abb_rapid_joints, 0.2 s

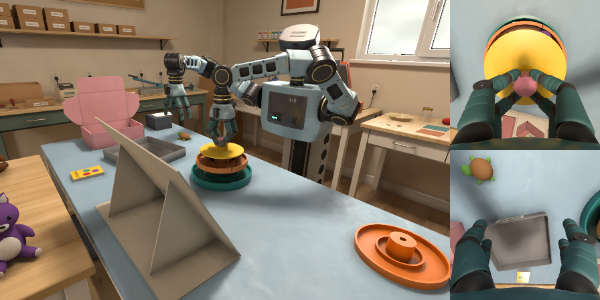R joints 138 53 -126 91 -63 95 120, 482 -311 171, 0 0 -100, 0 100 0, 112, tips 19 -66 131, 19 66 131, -19 66 131, -19 -66 131. L joints 133 -1 -132 68 -33 79 154, 506 5 142, -1 0 -100, -31 95 0, 12, tips 19 13 130, 19 -14 131, -19 -11 130, -19 13 131. Torso joints 539. Base. Camera 1081 627 438, -64 -67 -37, -73 68 2
T_ROB_R: MoveAbsJ [138.4,52.5,-126.1,90.7,-62.8,94.7,120.2], vmax, fine, tool0;
T_ROB_R: g_MoveTo 111.7;
T_ROB_R: Set_thumb [18.6,-65.9,131.1];
T_ROB_R: Set_index [18.6,65.8,131.2];
T_ROB_R: Set_middle [-18.6,65.8,131.2];
T_ROB_R: Set_ring [-18.6,-65.7,131.2];
T_ROB_L: MoveAbsJ [133.4,-0.7,-131.6,68.4,-33.0,78.5,153.8], vmax, fine, tool0;
T_ROB_L: g_MoveTo 11.5;
T_ROB_L: Set_thumb [19.2,13.5,130.1];
T_ROB_L: Set_index [18.6,-14.2,131.0];
T_ROB_L: Set_middle [-18.6,-10.6,130.2];
T_ROB_L: Set_ring [-18.6,12.7,130.8];
Set_torso [539.2];
Set_base [0.0,0.0,0.0];

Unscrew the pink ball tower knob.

T_ROB_R: Set_index [18.6,65.7,131.2];
T_ROB_R: Set_middle [-18.6,65.7,131.2];
T_ROB_L: MoveAbsJ [133.3,-0.8,-131.6,68.1,-33.0,78.7,153.8], vmax, fine, tool0;
T_ROB_L: g_MoveTo 0.0;
T_ROB_L: Set_thumb [18.7,10.0,128.6];
T_ROB_L: Set_index [19.1,-6.7,128.5];
T_ROB_L: Set_middle [-18.1,-5.1,128.2];
T_ROB_L: Set_ring [-18.1,6.7,128.3];
Set_base [-0.1,0.1,0.0];
